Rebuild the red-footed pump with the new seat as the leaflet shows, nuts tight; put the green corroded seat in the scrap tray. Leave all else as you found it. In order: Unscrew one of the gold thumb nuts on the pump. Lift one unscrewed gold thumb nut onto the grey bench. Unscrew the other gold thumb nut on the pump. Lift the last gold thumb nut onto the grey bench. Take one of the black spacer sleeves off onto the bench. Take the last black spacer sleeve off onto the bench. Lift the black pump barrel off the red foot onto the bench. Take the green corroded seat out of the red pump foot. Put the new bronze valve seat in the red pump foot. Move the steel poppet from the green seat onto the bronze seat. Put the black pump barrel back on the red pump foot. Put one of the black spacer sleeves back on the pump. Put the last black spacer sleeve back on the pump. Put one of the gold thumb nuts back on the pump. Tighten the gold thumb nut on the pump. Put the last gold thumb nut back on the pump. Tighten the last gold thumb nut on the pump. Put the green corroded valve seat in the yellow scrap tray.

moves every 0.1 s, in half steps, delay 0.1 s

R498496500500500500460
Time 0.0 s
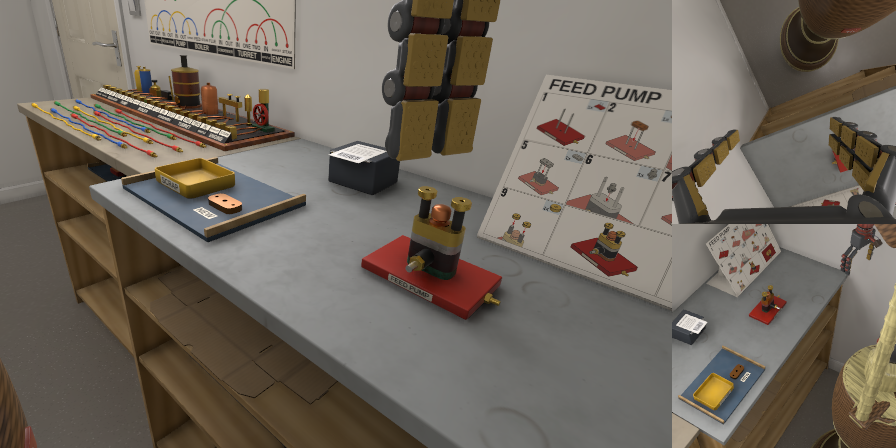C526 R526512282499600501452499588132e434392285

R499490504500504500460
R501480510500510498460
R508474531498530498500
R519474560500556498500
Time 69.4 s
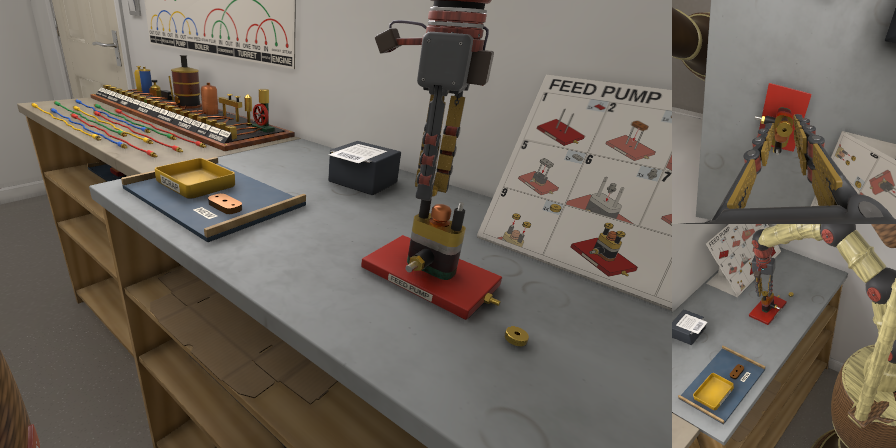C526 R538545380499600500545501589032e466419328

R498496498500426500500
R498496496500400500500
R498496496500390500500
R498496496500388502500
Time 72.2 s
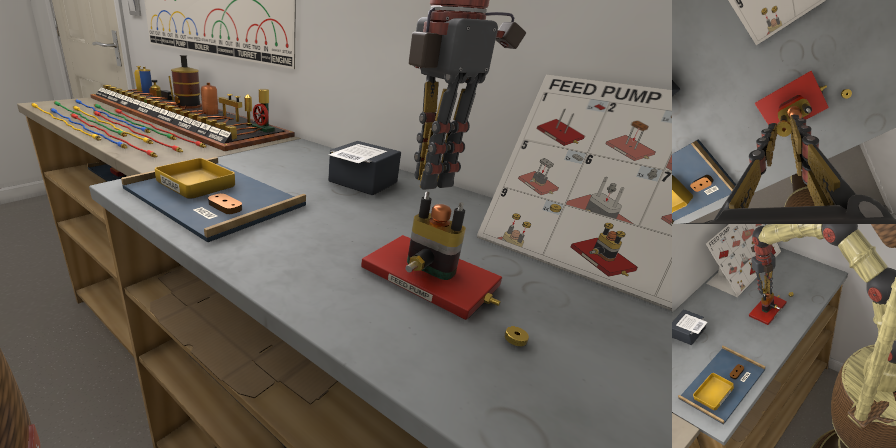C526 R538541380499600500537500407022e464417327

R450500516
R429540525
R417574530
R415590531
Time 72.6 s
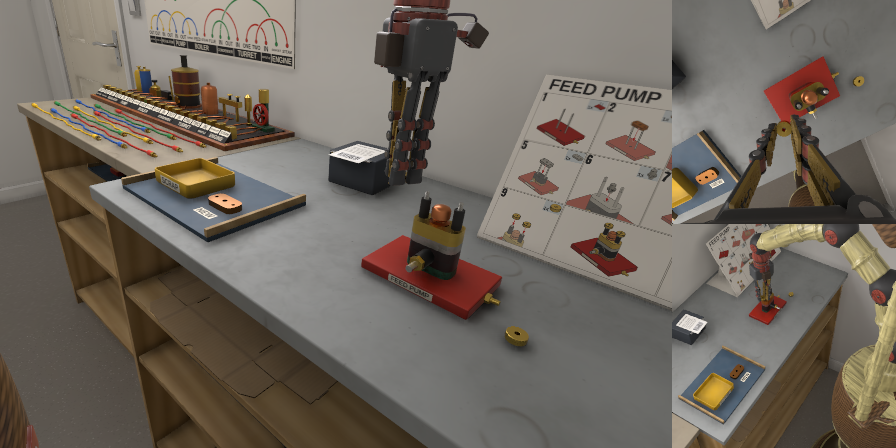C526 R526544384499600499537500407022e459415329

R421598528
R432600522
R453590514
R474574505
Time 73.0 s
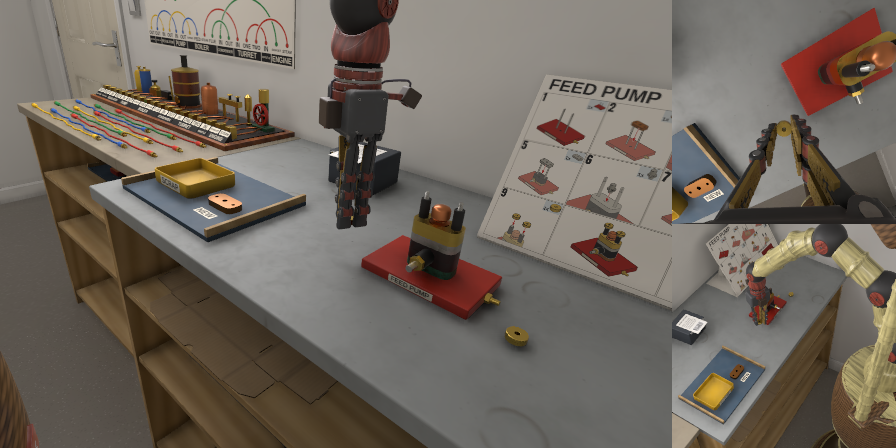C526 R510565390499600499537499407022e458421337

R490548499
R496530497502500500511
R500512498
hold
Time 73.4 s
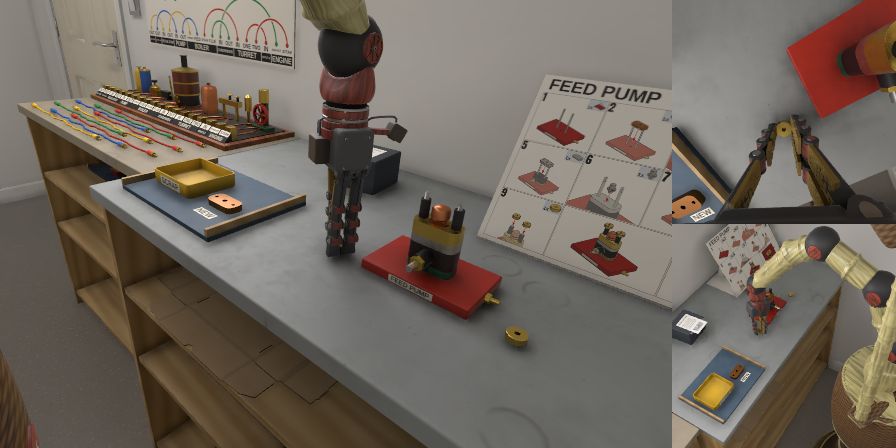C526 R509576391499600500537500407022e460427341

hold
hold
hold
hold
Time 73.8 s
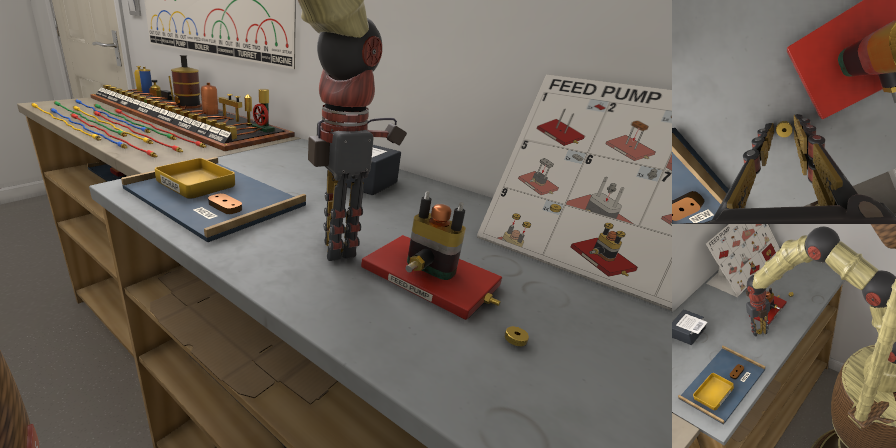C526 R509576391499600500537500407033e460427341

hold
R498480498
R502460498500504500491
R515426492500522500500
R532404484500546500500
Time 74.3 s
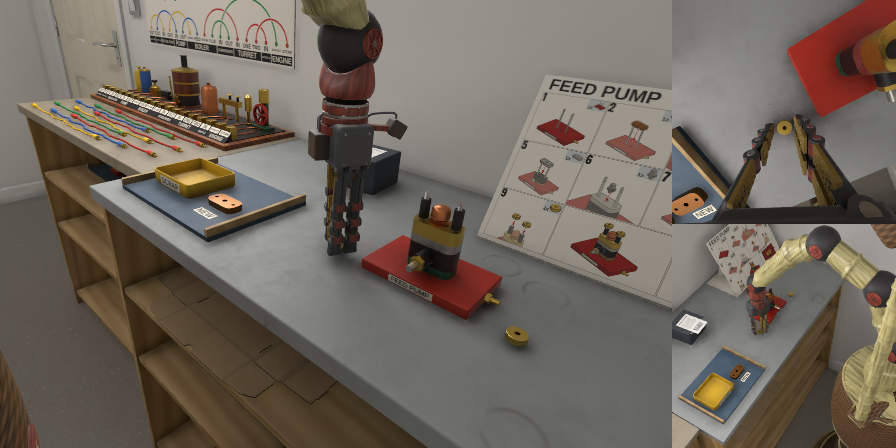C526 R509573391499600500536500407033e459425340

R553396475500578500500
R571406469500602500500
R579418468498612500500
R579428468498614500500
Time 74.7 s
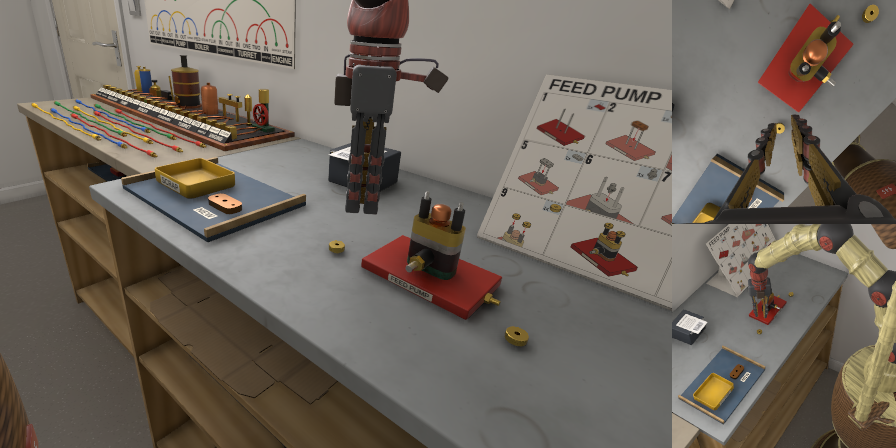C526 R519553387499600500486500401024e458417332

R575442469498610500500
R567456472500598500500
R546482478500568500500
R525504487500538498500
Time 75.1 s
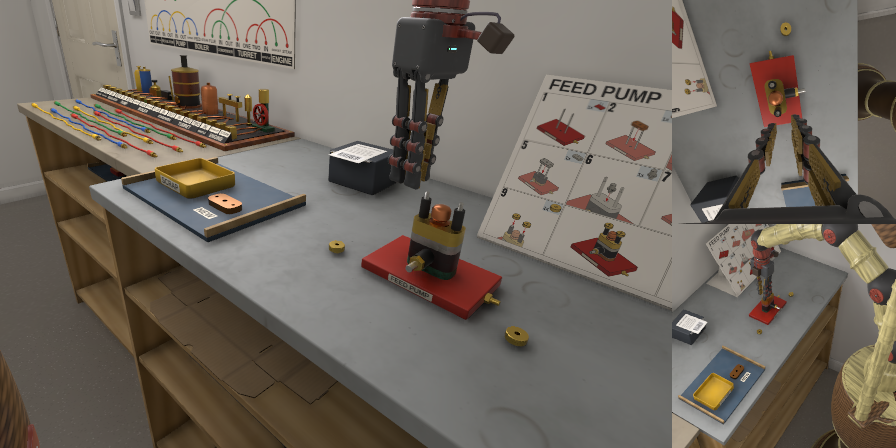C526 R535541381498600500420499440024e463416328

R507510493498516498500
hold
hold
R500496496502500500500
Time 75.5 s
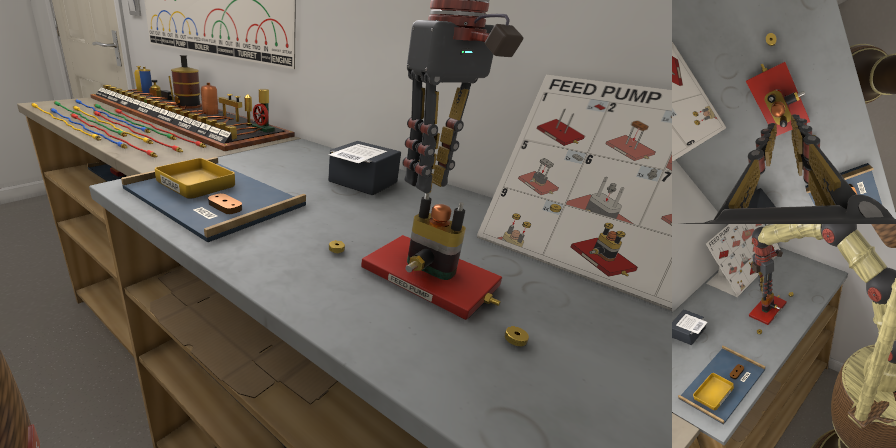C526 R538542380499600499411499455024e465418328

hold
R500496496
R500500498
R498514500
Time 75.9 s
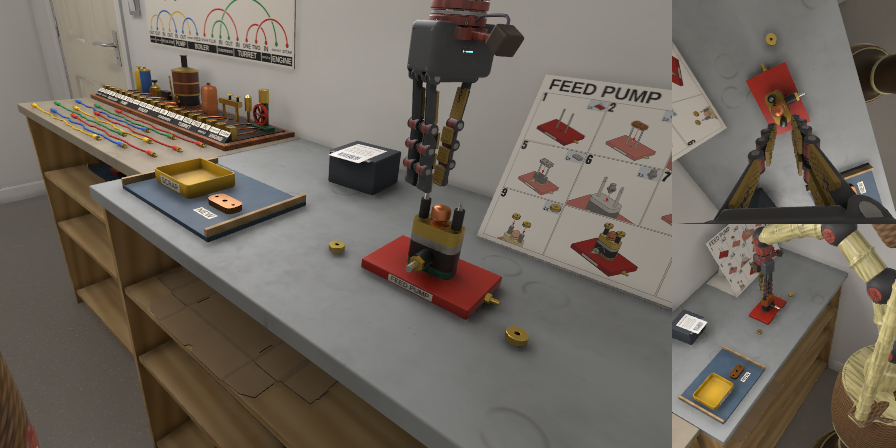C526 R538542380499600500411499455024e465418328

R498530500
R498534498
R500528498
R500514496
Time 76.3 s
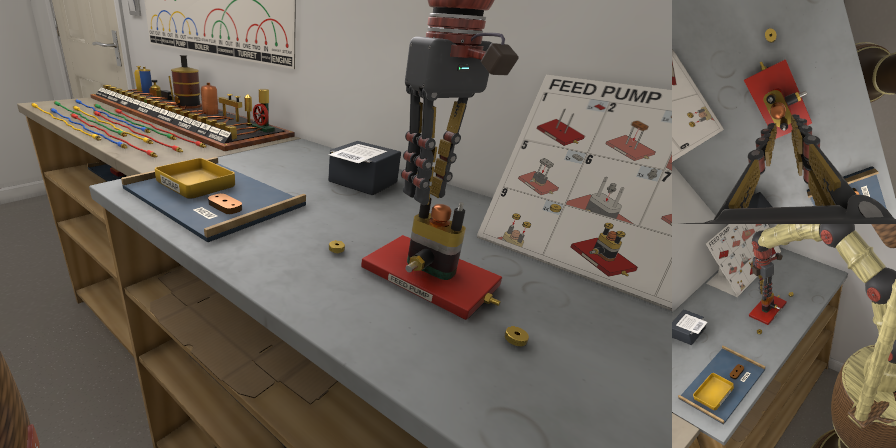C526 R538548380499600500411499455024e467420329

R498502496
Re513500510
R498496498500500500476
hold
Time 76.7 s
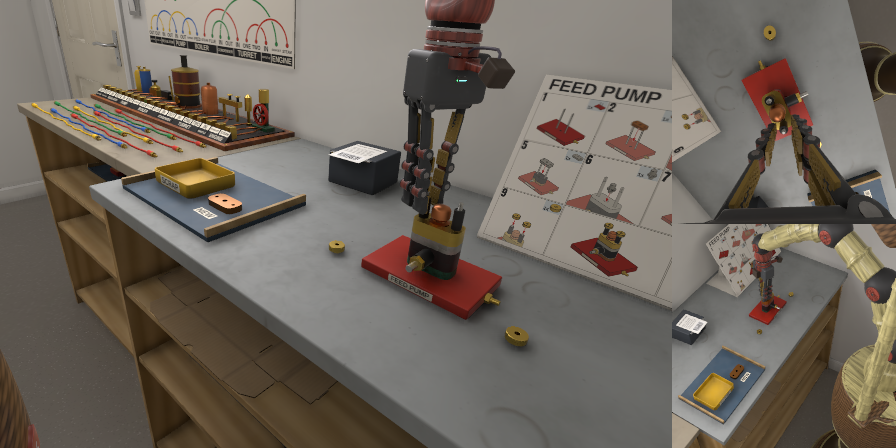C526 R538550380499600500411499455024e467421330

hold
hold
hold
hold
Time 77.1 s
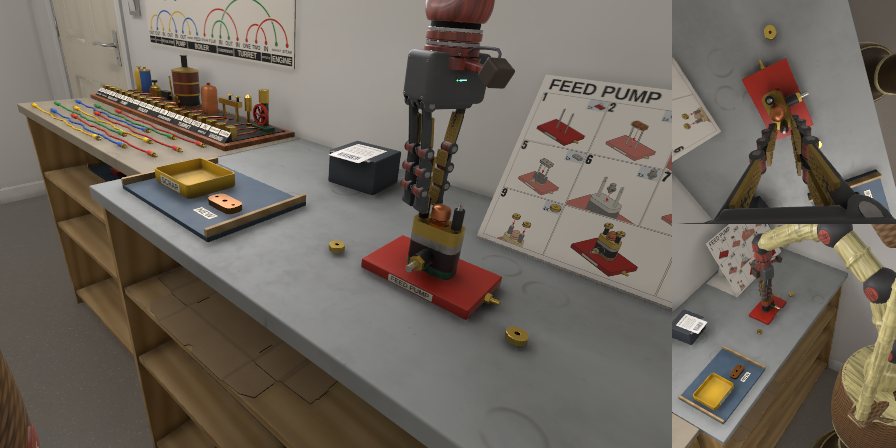C526 R538550380499600500411499455019e468421330

hold
hold
hold
hold
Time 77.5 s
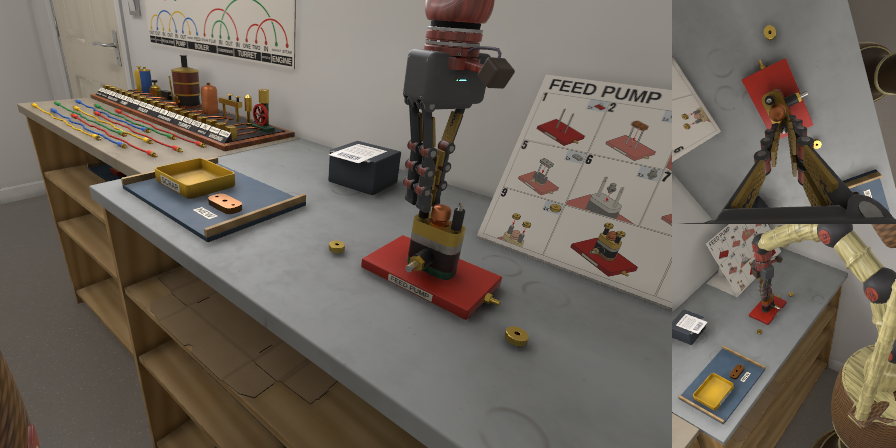C526 R538550380499600500411499455013e468421330

hold
R500496496
hold
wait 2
R500480496
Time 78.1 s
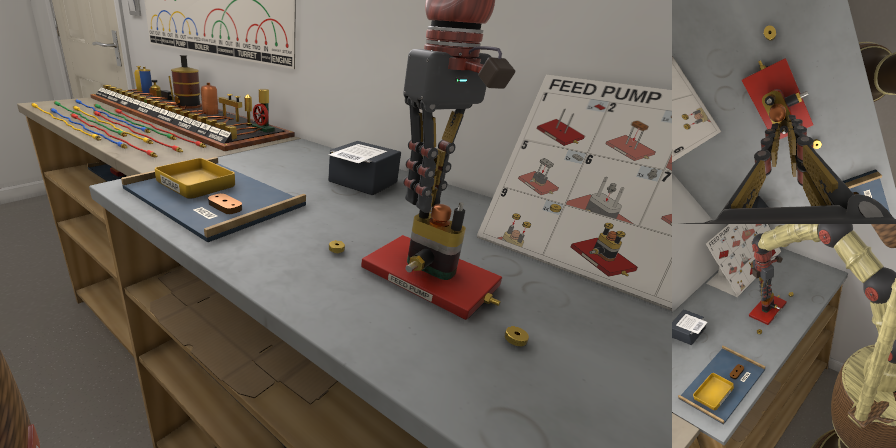C526 R538550380499600500411499455012e468421330

R500462496
R498438496
R498430498
R491444507
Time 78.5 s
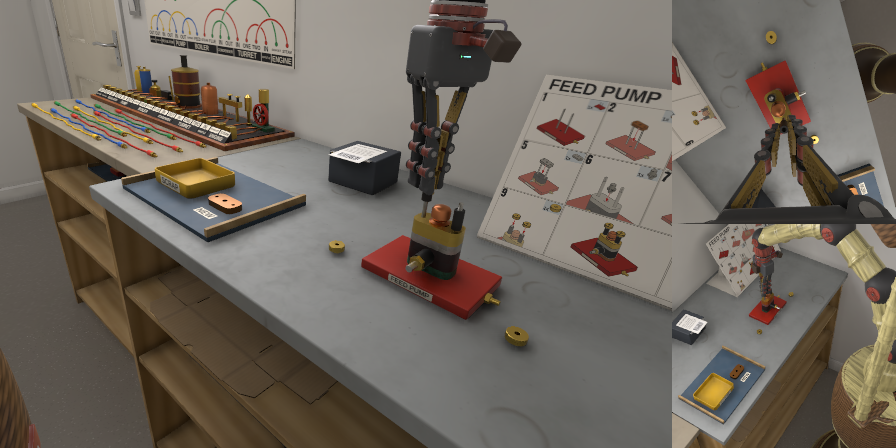C526 R538541380499600500411499455012e465418328

R480476519
R466518536
R454548552
R445572561
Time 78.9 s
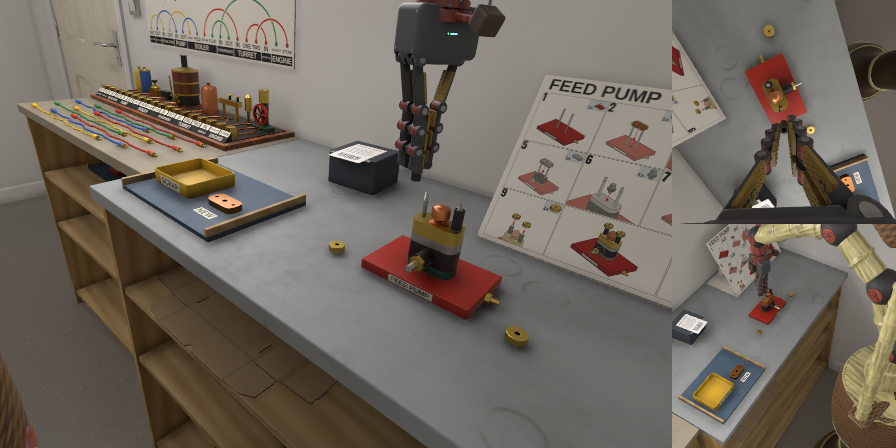C526 R533540386499600499411499455012e462416329

R443580563
R446590555
R453590546
R469580530
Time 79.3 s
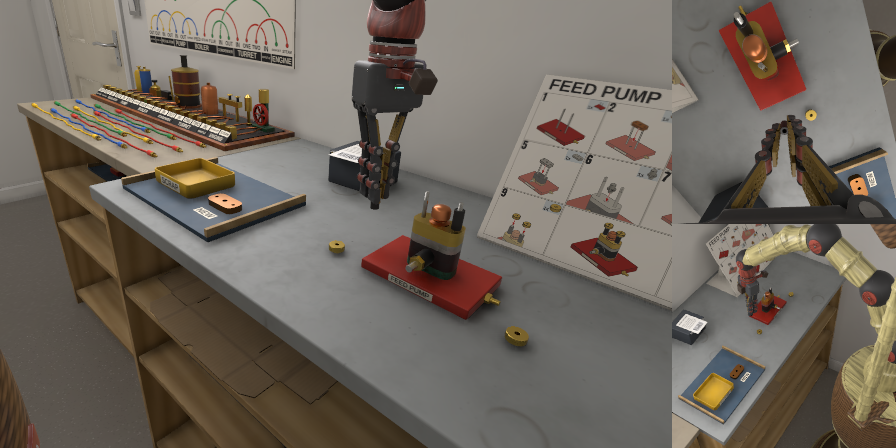C526 R522558399499600499411498455011e462423340

R484564514
R495544505
R498528498502500500514
R500512496
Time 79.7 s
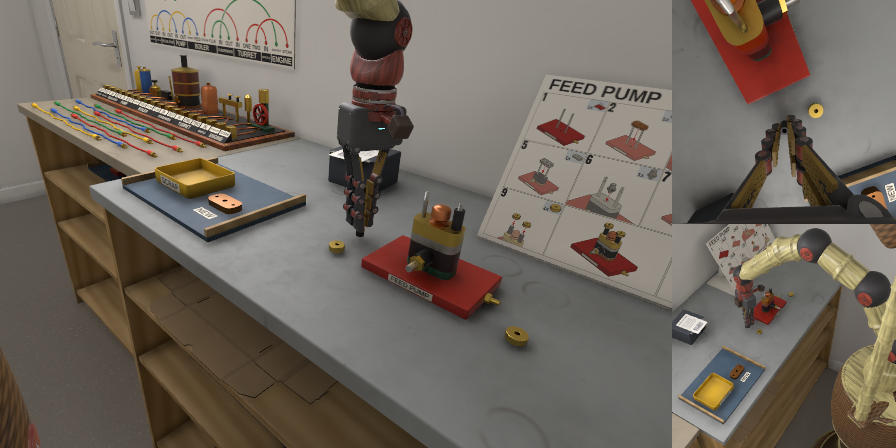C526 R519571403499600499411499455011e464431346

R500504496
hold
hold
hold
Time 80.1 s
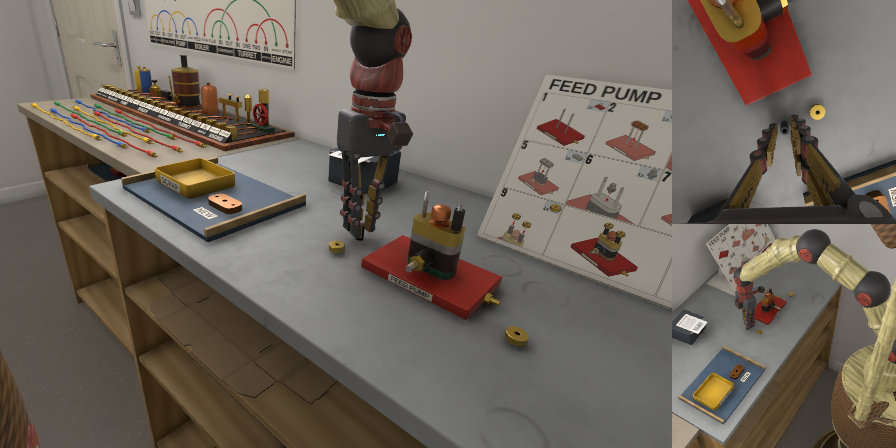C526 R519573402499600499411498455025e465432347

hold
hold
R498478498
R500456496
R505426491502496498500
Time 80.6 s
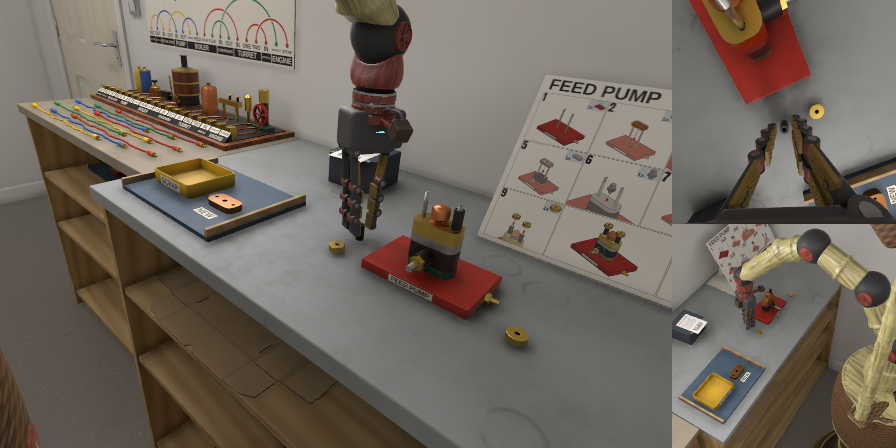C526 R519570403499600500411499455025e464432346

R512408482500490500500
R528398468500478500500
R542406450500466500500
R558422434500456500500
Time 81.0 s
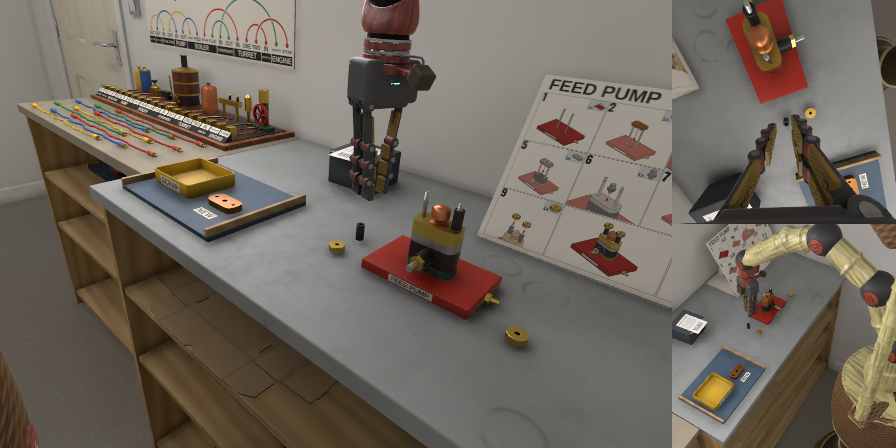C526 R523552398500600500416500445025e461422340

R567436425498450502500
R573452421498444502500
R573464419498444500500
R565480425500448498500
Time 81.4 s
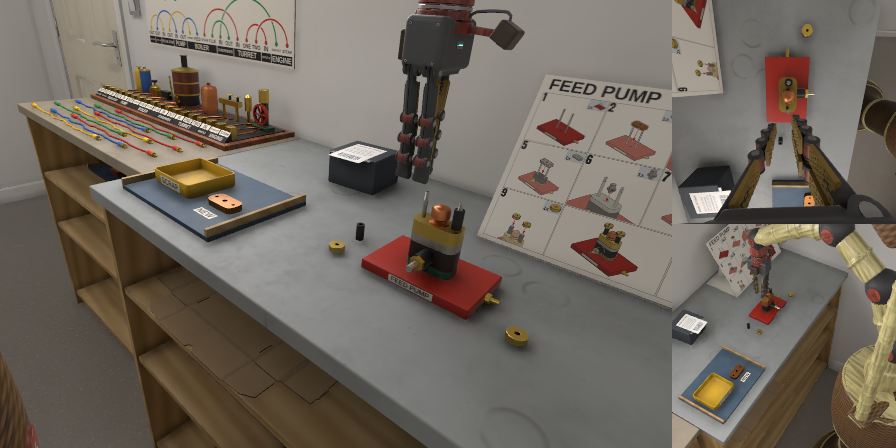C526 R537540383498600500443499418025e464417330

R555496439500458498500
R533512460498472500500
R516518480498486500500
R503512494
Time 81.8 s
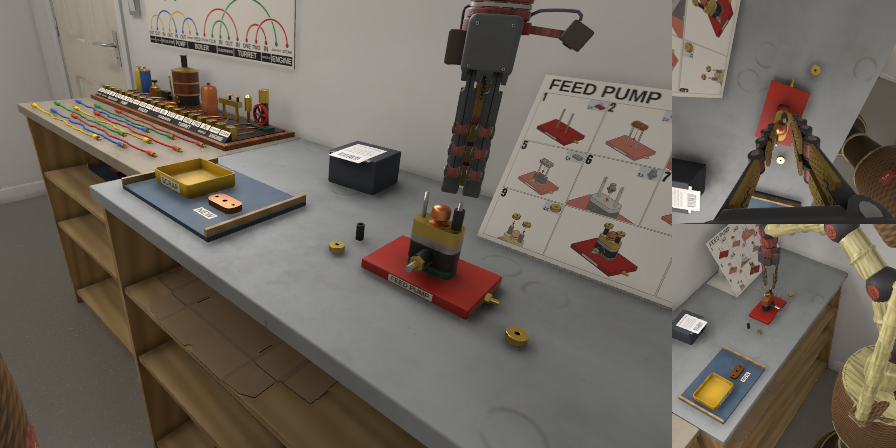C526 R547541372498600500466499406025e469418325

hold
hold
hold
R500514496
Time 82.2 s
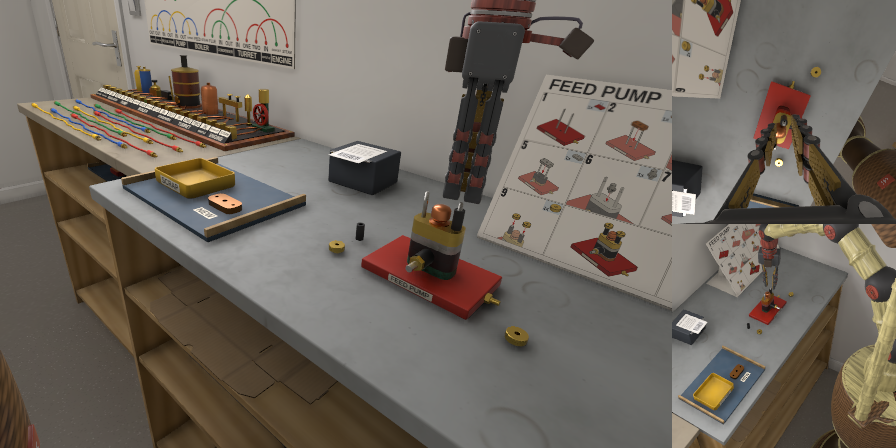C526 R547542372499600500467499406025e470419325

R500532496
R498538496
R500528498
R500512498
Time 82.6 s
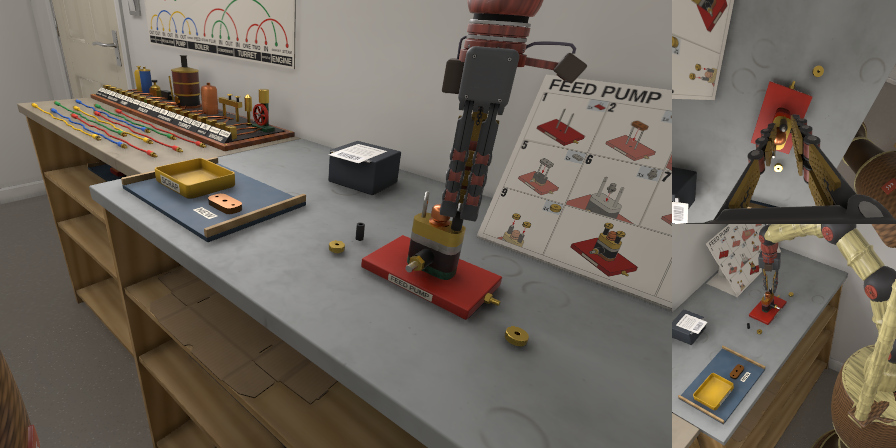C526 R547548372499600500467499406025e472422326

R498502496
hold
R498496496500500500476
R500496498
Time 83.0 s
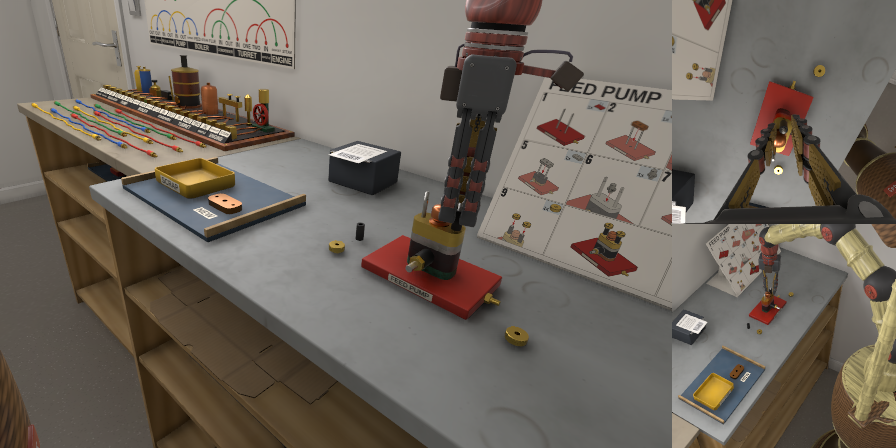C526 R547550372499600500467499406025e472422326

hold
hold
hold
hold
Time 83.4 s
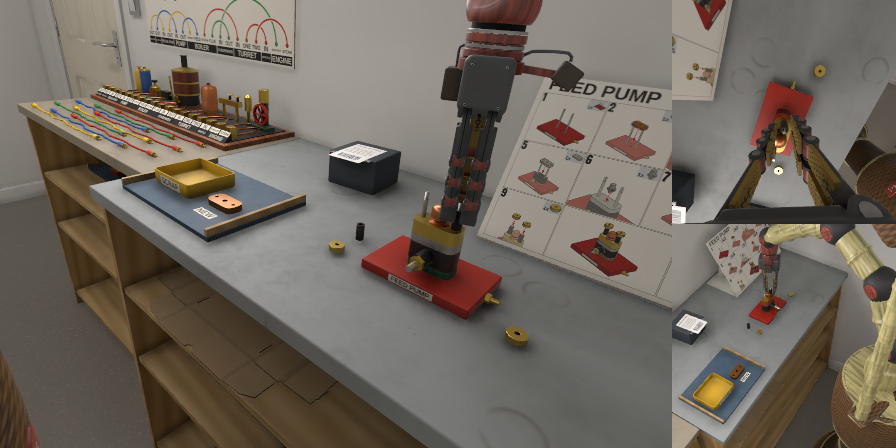C526 R547550372499600499467499406020e472422326

hold
hold
hold
hold
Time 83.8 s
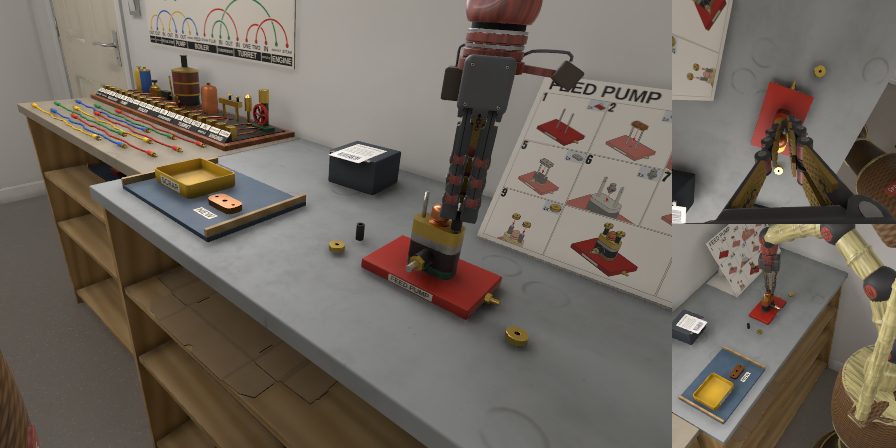C526 R547550372499600500467499406011e472422326

hold
hold
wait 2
R498482496
R498462496
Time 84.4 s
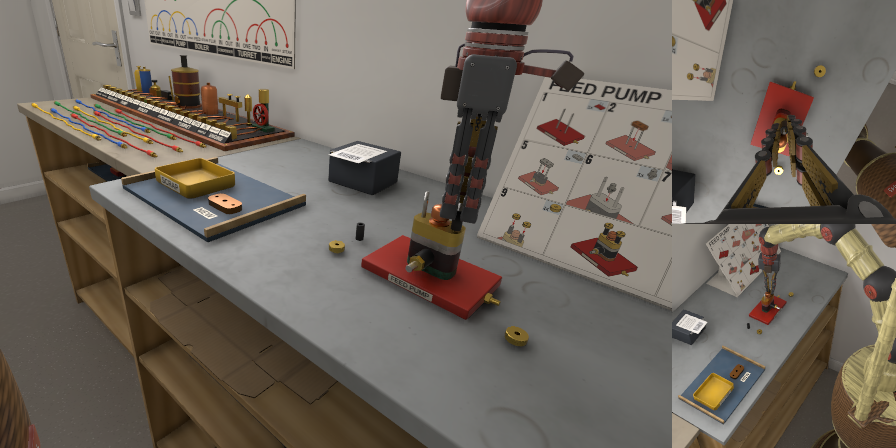C526 R547550372499600500467499406011e472422326

R498438496
R499426494502502500500
R507444489500510500500
R520474483500524500500
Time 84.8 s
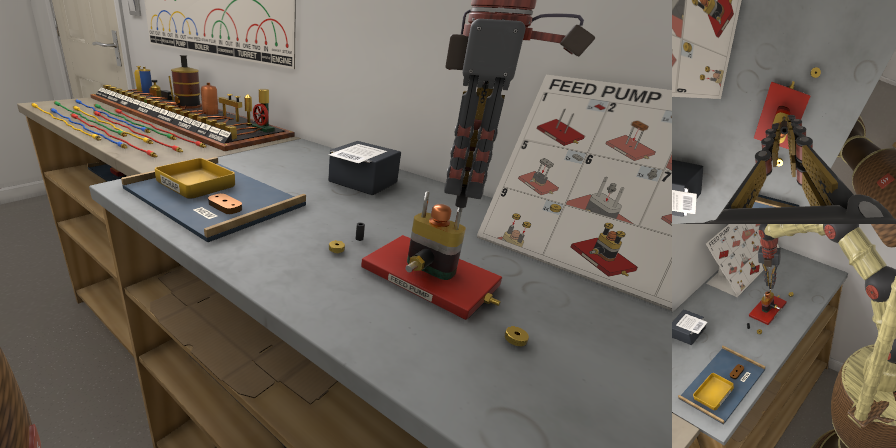C526 R547539372499600500466500406011e469418324

R541514473500544500500
R560542460500560500500
R567568452500572500500
R568576449500578498500
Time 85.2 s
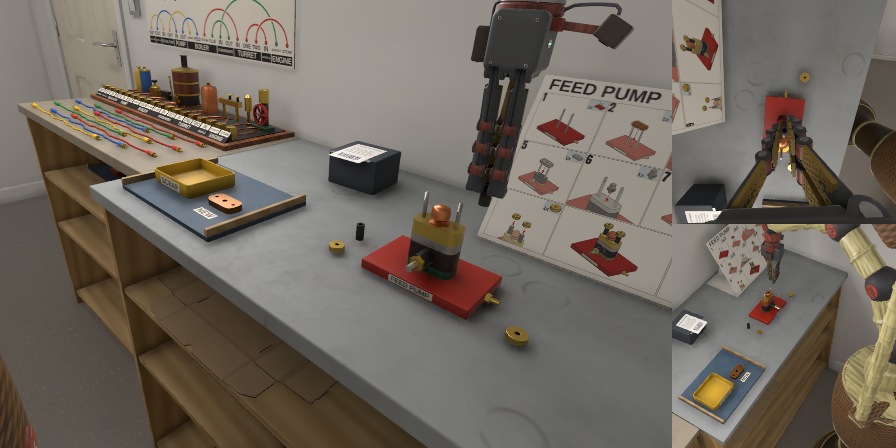C526 R555541367498600500441499420011e474421323

R564582450500576496500
R557580455500568496500
R541572469500550498500
R524558483502530498500
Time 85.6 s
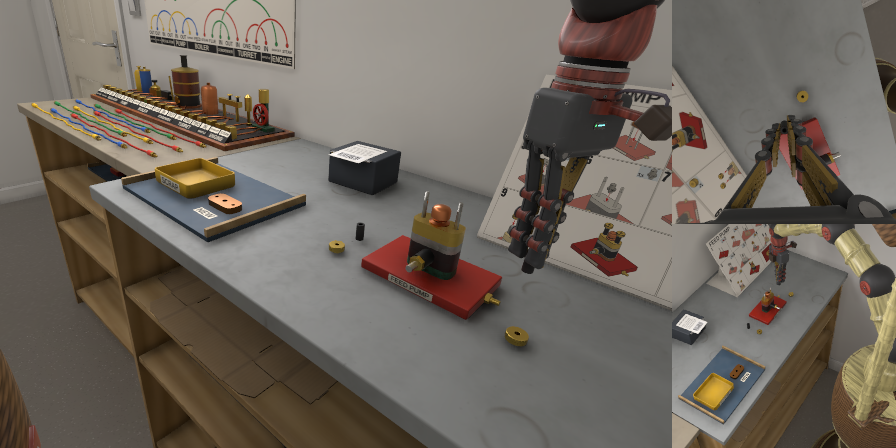C526 R569558357498600500408498462011e487434321

R509542491
R501530496500504496500
R498526498
R496524500500500500514
